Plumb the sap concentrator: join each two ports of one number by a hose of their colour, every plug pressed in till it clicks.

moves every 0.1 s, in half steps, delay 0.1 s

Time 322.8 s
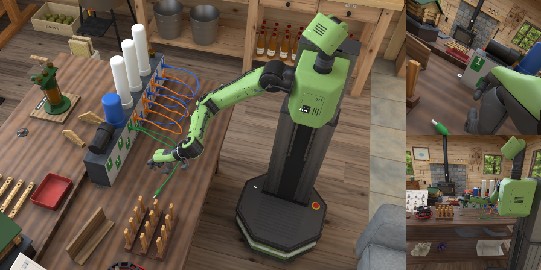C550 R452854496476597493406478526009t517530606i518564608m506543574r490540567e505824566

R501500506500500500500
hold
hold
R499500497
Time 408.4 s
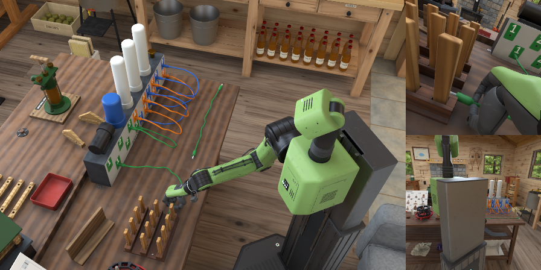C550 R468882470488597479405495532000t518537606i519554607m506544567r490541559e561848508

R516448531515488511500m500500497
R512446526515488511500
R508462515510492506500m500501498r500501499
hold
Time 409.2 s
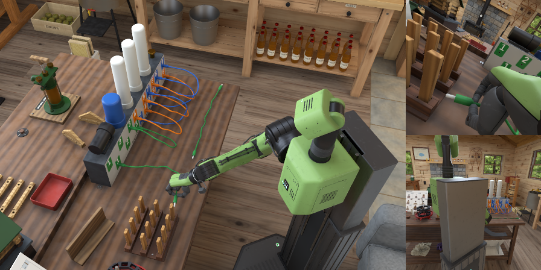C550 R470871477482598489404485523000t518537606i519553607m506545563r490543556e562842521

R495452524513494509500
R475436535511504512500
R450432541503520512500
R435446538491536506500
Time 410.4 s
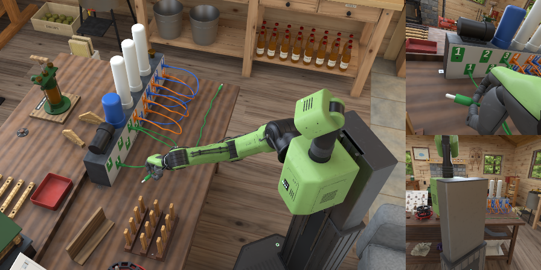C550 R444854490477596483445502583000t518537606i519553607m506545562r490543556e529837510

R454502515477550491500
R452506516478552495500
R452510516479552497500
R454514515479552499500
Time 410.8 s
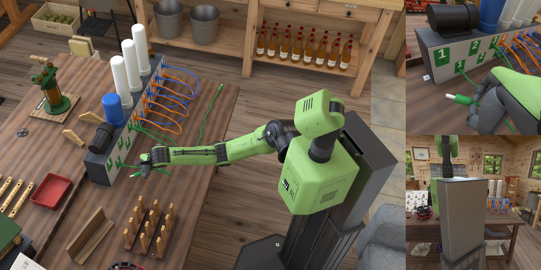C550 R434855493474594476478519596000t518537606i519553607m506545562r490543556e518833502

R454516515480552501500
R454520515482552500500
R454524515481550498500
R454530515484542502500
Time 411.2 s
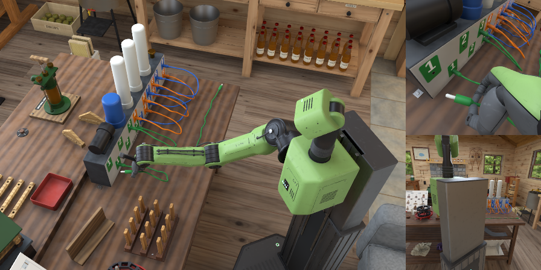C550 R425858495467591474510531595000t518537606i519553607m506545562r490543556e510828497

R455530517489532505500
R459526516492516510500
R466518512497504513500
R481510507
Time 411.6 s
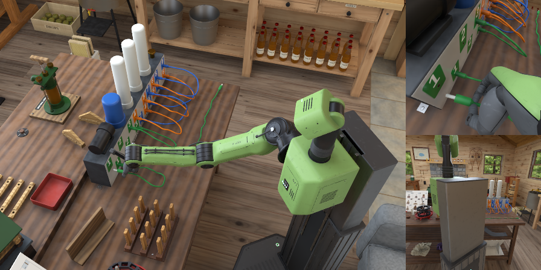C550 R415864498458587474526539589000t518537606i519553607m506545562r490543556e503821493

hold
hold
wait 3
R500500502
hold
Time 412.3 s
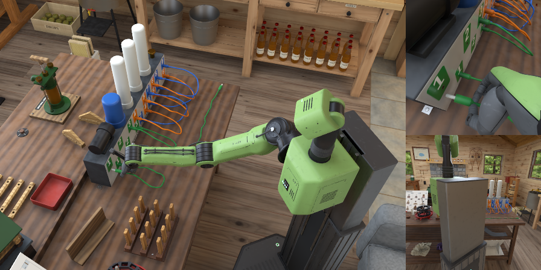C550 R414865499456586474524539589000t518537606i519553607m506545562r490543556e503821493

hold
hold
R502494508502500500500
R501488514
R495490515
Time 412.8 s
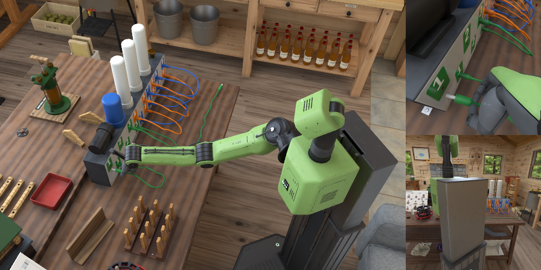C550 R414864500456586475524539589000t518537606i519553607m506545562r490543556e503821494

R488496509
R485500506498500500500
R486498501
R491494498
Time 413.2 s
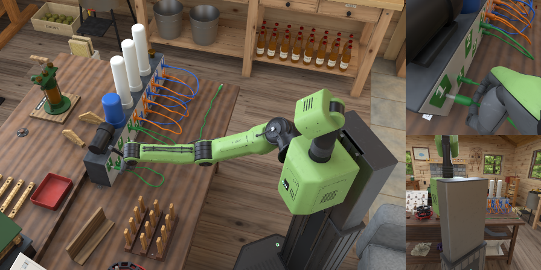C550 R412863502456586474524539589000t518537606i519553607m506545562r490543556e501818494

R497492497
R495488495499500502500
R489488496
R485490499498500500500
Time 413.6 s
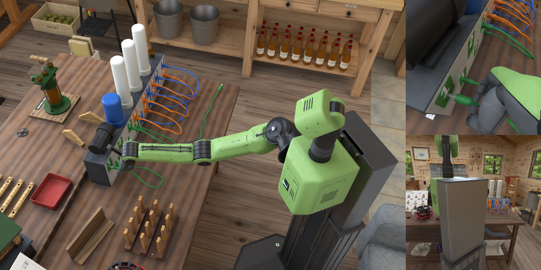C550 R411862501456586474524540588000t518537606i519553607m506545562r490543556e500817493

R484492502
R486496503
hold
R494498501500500502500
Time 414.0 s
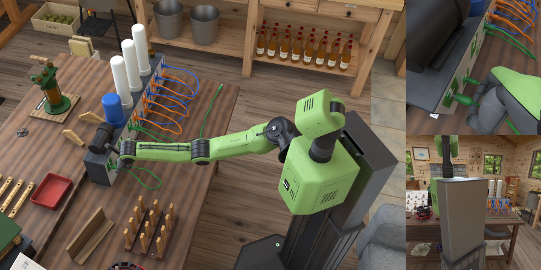C550 R409861501456585473524541588000t518537606i519553607m506545562r490543556e498815492

hold
hold
R489496505
R485494506498500500500
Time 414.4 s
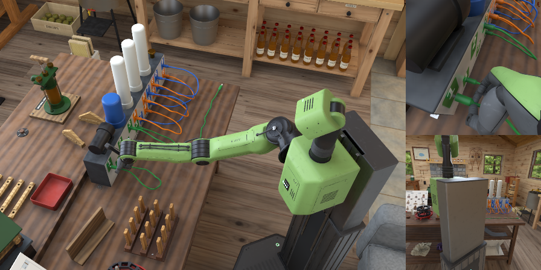C550 R409861501455585473524541588000t518537606i519553607m506545562r490543556e498815492

R481496505
R480500501497498503500
R479500505499498502500
R480500511
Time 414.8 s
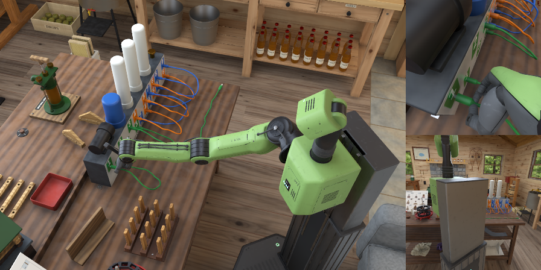C550 R408861501456585472525542587000t518537605i519554607m506545562r490543556e497813491

R480496511
R483496506
hold
hold
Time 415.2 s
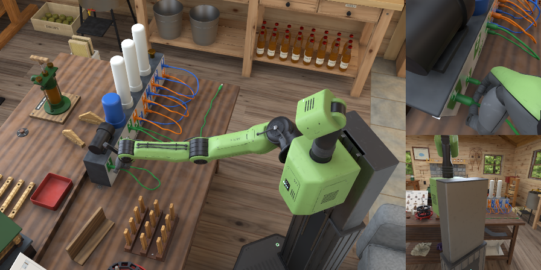C550 R407861502455585471524542587000t518537605i519553607m506545562r490543556e496812491

R494496501
R502494500502500501500t501510495i502491494m500500502r500500502
R506496499t500500499i500502499m500499506r500498506
R507498496502498500500t500494502i499510500m500497508r500499507
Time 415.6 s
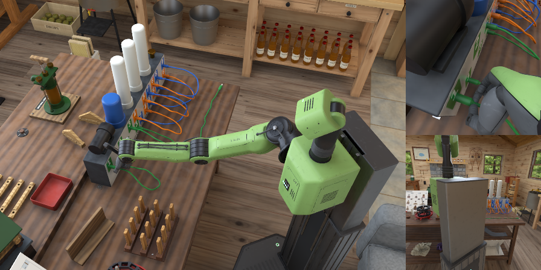C550 R408861501455585472524542588000t518536605i519554607m506545563r490543557e498814492

R512496497t500492503i499511501m500499509r500500506
R512494499501500498500t499492502i498510501r500499505
R511488504502500500500t499497500i499503501m500501504
R510476506504500499500
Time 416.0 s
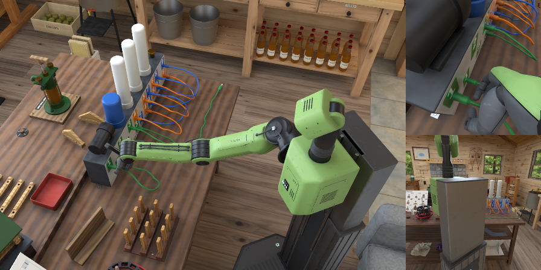C550 R409860501456585473524540588011t518529608i517565608m506544573r490541565e499816493

R523458492502500493500t500501499i500499500
R532440472502496491500
R526432438503480503500
R516434414502466518500
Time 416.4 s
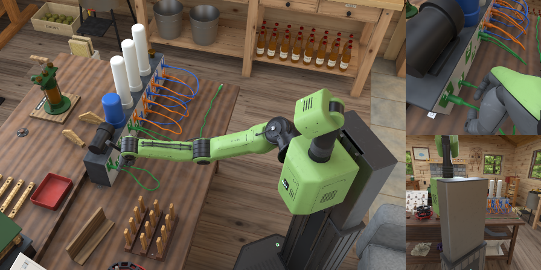C550 R413853500458587474524538589010t517529607i517565608m506544574r490540566e500817494

R511440399503458528500
R512448396502456533500
R518450393500454533500
R525450391500456533500
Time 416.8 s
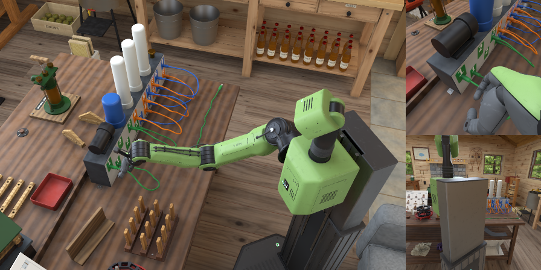C550 R416840481452580464493538592010t518530606i517565608m506544574r490540566e506825491

R538450392499456531500
R549452396499458529500
R561450401498460527500
R569450411498464527500
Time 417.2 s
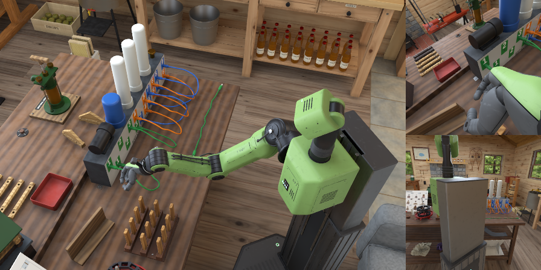C550 R424829459449569448458532585010t518530606i517565608m506544574r490540566e513833486

R567456426497470523500
R556466443496476517500
R535480465
R513492485499494502500
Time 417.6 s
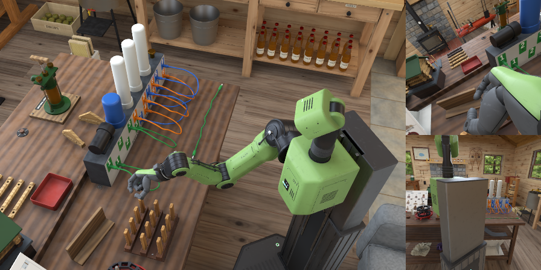C550 R438819443452559436434524572010t518530606i517565608m506544574r490540566e522840480

hold
hold
hold
hold
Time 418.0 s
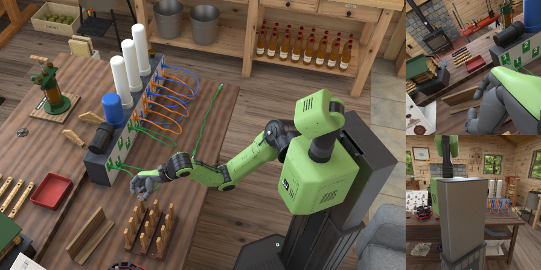C550 R439819442452559435434524571010t518530606i517565608m506544574r490540566e522840479

B500500502
B500500508
B500500518
B500500528
R501500496 B500500538
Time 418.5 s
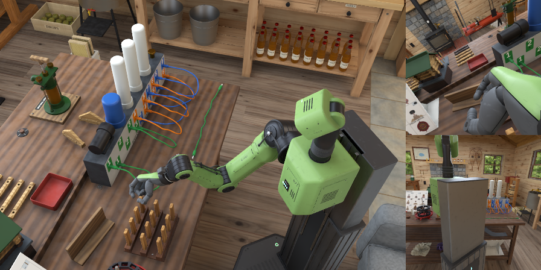C550 R439819437454559434431524569010t518530606i517565608m506544574r490540566e521840478

B500500547
B500500555
R500500498 B500500562
B500500568
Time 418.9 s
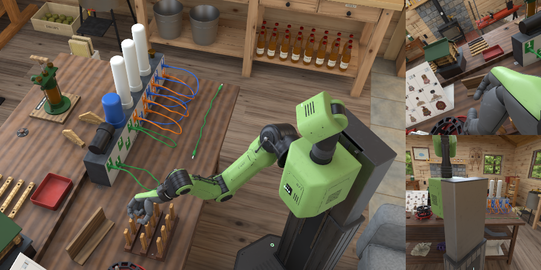C550 R441819415464559428423524558010t518530606i517565608m506544574r490540566e518840467

B500500574
B500500579
B500500583
B500500585
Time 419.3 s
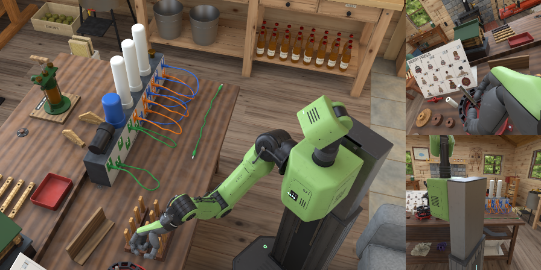C550 R453819377483559421411524538010t518530606i517565608m506544574r490540566e515840444

B500500587
B500500587
B500500587
B500500584
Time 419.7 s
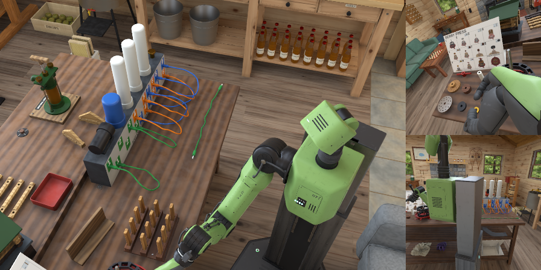C550 R471819347500559419405524518010t518530606i517565608m506544574r490540566e516840428

B500500581
B500500576
B500500571
B500500565
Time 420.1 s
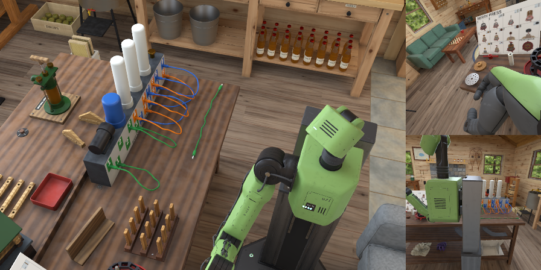C550 R500819317520559422403524493010t518530606i517565608m506544574r490540566e524840406

B500500558
B500500550
B500500541
B500500532
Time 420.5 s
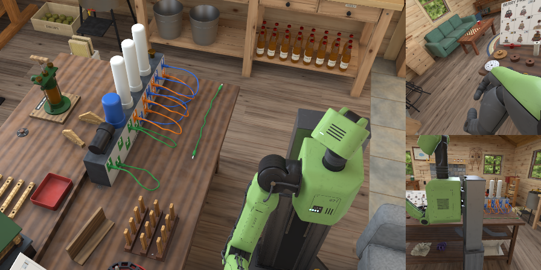C550 R520819304531559426405524479010t518530606i517565608m506544574r490540566e531840395

R499500501 B500500522
B500500513
R499500501 B498500504
B491500500
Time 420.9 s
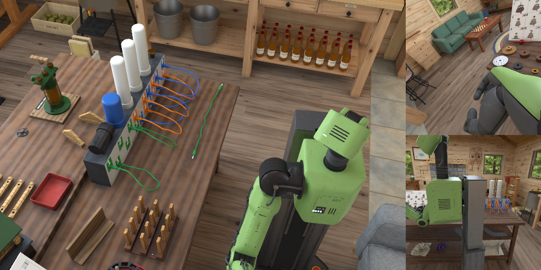C550 R526819301535559427406524475010t518530606i517565608m506544574r490540566e533840392

B480500499
B468500499
B458500500
B449500500
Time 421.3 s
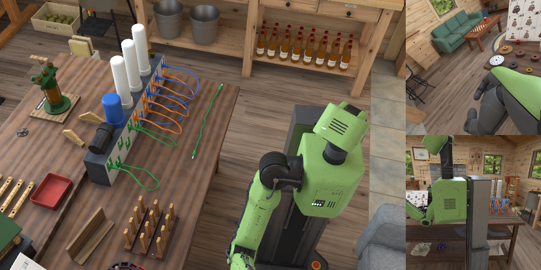C550 R527819312534559427406524475010t518530606i517565608m506544574r490540566e534840403

B441500500
B435500500
B431500500
B429500500
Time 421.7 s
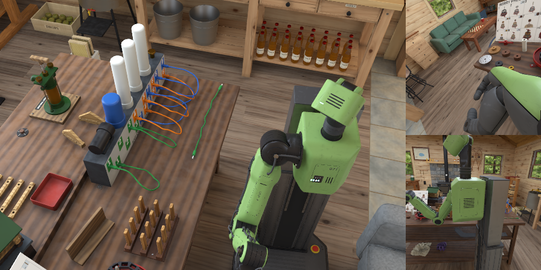C550 R530819334534559427406524475010t518530606i517565608m506544574r490540566e536840422

B429500499
B431500500
B435500500
B441500500
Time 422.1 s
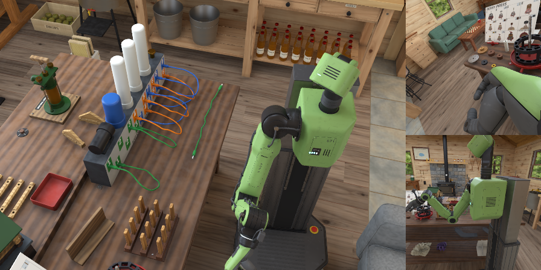C550 R533819363534559427406524475010t518530606i517565608m506544574r490540566e540840451

B448500500
B457500500
B467500500
B479500500
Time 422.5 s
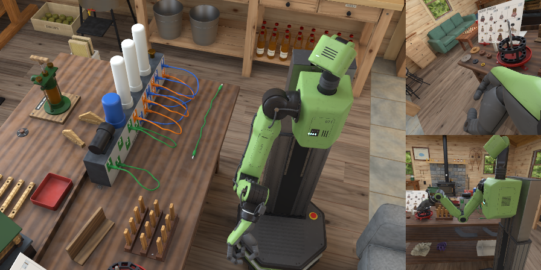C550 R535818384534559427406524475010t518530606i517565608m506544574r490540566e542840472

hold
B498500496
B501500488
B500500478
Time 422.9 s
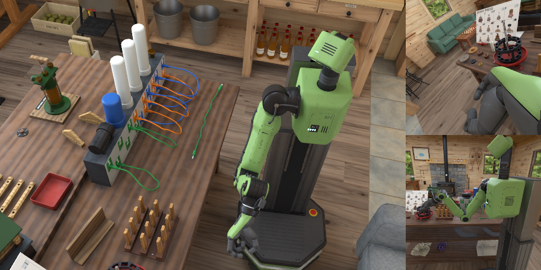C550 R534819387533559427406524477010t518530606i517565608m506544574r490540566e542840479

R498496504 B500500468
R498498504 B500500459
B500500451
B500500444
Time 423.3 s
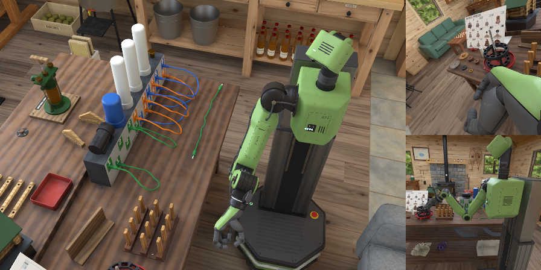C550 R521819395527559424404524485010t518530606i517565608m506544574r490540566e538840484

R499500502500500500500 B500500437
B500500430
B500500425
B500500420
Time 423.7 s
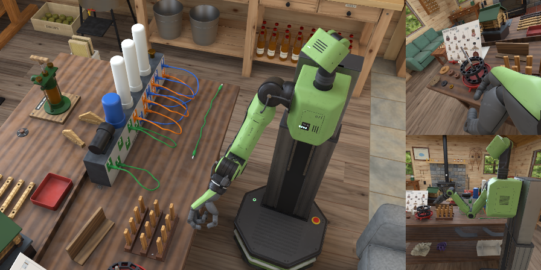C550 R495819417510559420403524506010t518530606i517565608m506544574r490540566e530840502

B500500417
B500500415
R499500502 B500500413
B500500413
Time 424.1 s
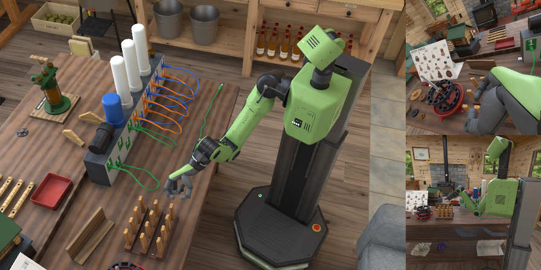C550 R471819448490559420407524529010t518530606i517565608m506544574r490540566e525840522

B500500414
B500500416
B500500418
B500500423
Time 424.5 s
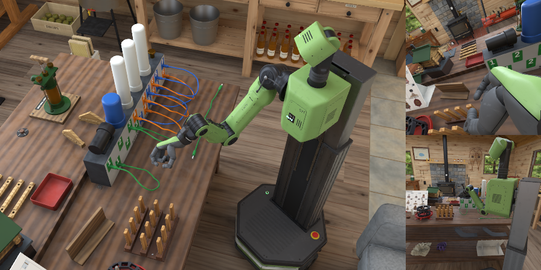C550 R457819480474559424416524548010t518530606i517565608m506544574r490540566e525840538

B500500428
B500500435
B500500441
R500498498 B500500449
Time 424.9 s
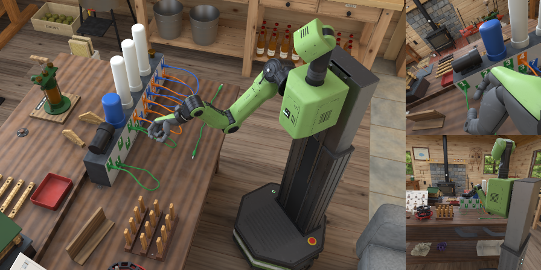C550 R450819515458559431428524565010t518530606i517565608m506544574r490540566e530840559

B500500457
B500500466
B500500475
R500500498 B500500485
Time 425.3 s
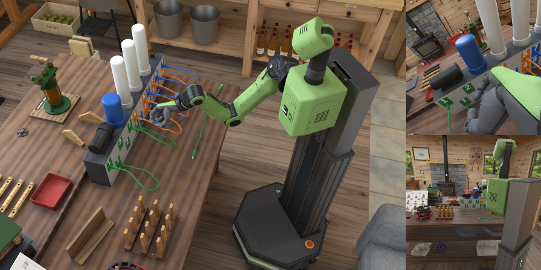C550 R449819530451559436435524572010t518530606i517565608m506544574r490540566e532840566

hold
hold
R502504499502498499500 B500500500
R515526508513492501500
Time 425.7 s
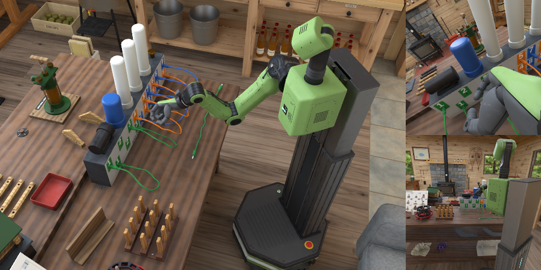C550 R449819533450559437436524573010t518530606i517565608m506544574r490540566e533840568

R532550518524484504500
R544570525535476505500
R551576528539472506500
R557578528543468505500
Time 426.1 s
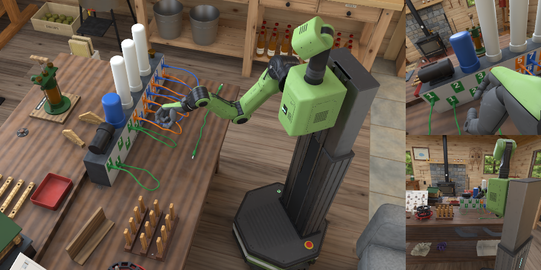C550 R456830537456569443427509567010t518530606i517565608m506544574r490540566e541844573

R560578529543468505500
R564576528542466503500
R568576529542466501500
R572578530541466499500
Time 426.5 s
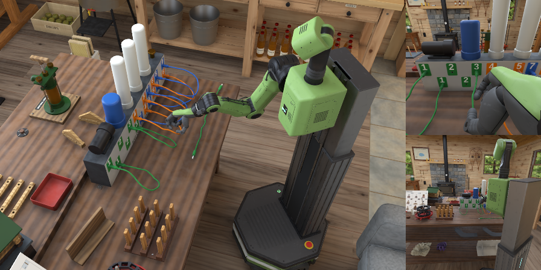C550 R470848545467585459412487545010t518530606i517565608m506544574r490540566e562849588

R574580530539466498500
R572580528534470495500
R565574524529474492500
R548566518520482490500
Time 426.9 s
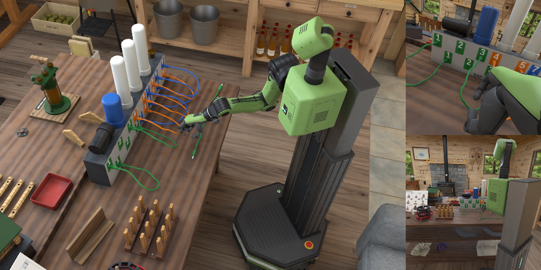C550 R485864551477594475404482521010t518530606i517565608m506544574r490540566e578847598

R534558511513490488500
R520548505505498488500
R511538503501502489500
R504522501
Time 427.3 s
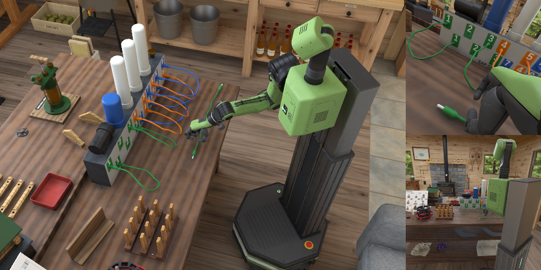C550 R490874553484597480402487516010t518530606i517565608m506544574r490540566e583847599

hold
R500500500
hold
R499504498499502498500
R496520485495504495500
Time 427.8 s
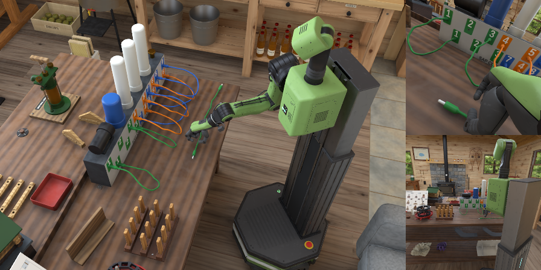C550 R491876553486597480402489517010t518530606i517565608m506544574r490540566e584847597

R492538471489508491500
R493546473491508488500
R493542483495506489500
R498536494498504492500
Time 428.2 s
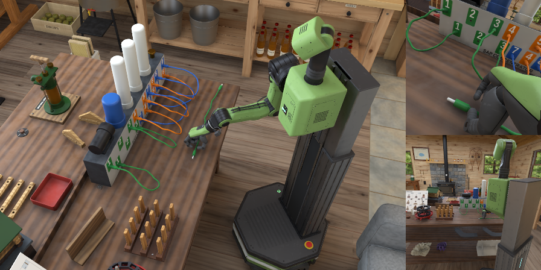C550 R490883549491597475403497522010t518530606i517565608m506544574r490540566e583850591

R499528498498504494500
R500516500499502496500
hold
hold
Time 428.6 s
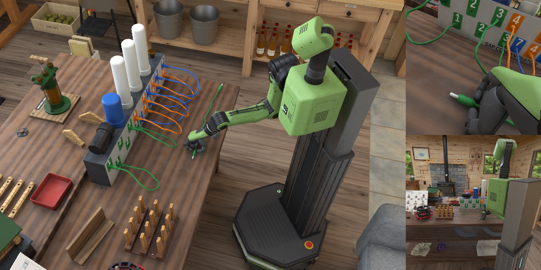C550 R489888548494596474403500524009t517530606i518565608m506544574r490540566e583851588

Rt500504500i500495500
hold
Ri501495500
Ri501495500
Rt500502500i501495500
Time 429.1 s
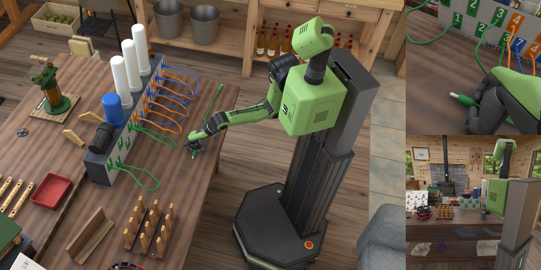C550 R489888548494597475403500524004t517533606i518560608m506544574r490540566e582851588

Ri500495500
Rt500501499i500498499
Rt501507497i501494496m500500497r500500498
Rt502512493i503489492r500500497
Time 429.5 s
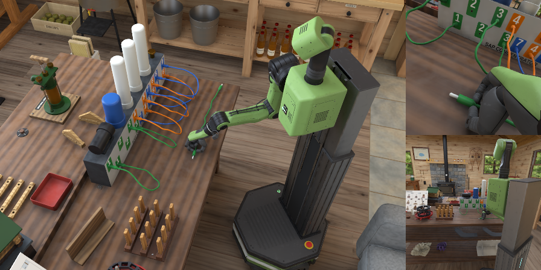C550 R489888548494596474403500524002t517534606i518557608m506544574r490540566e582851588

Rt502513493i503488493m500500497
R497486513505498503500t501511495m500500497r500500497
R494458539513492511500t500506498i501494498m500500497r500500497
R494424553519488518500t500504499i501495499m500500497
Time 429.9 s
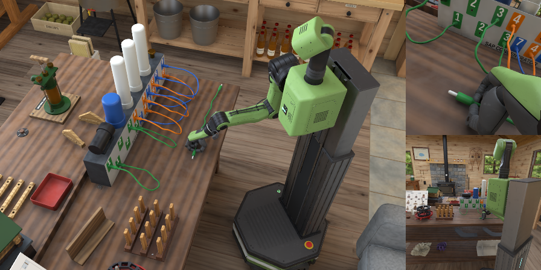C550 R489887549494597476403500524000t518537604i519554605m507544571r490540563e582851589

R502396551520488519500t500505498m500500497r500500497
R505388517506498515500i501494498m500500497
R503398472485516506500t501508496i501492496m500500497r500501497
R490414434468528496500t501510495i502491495m500500497
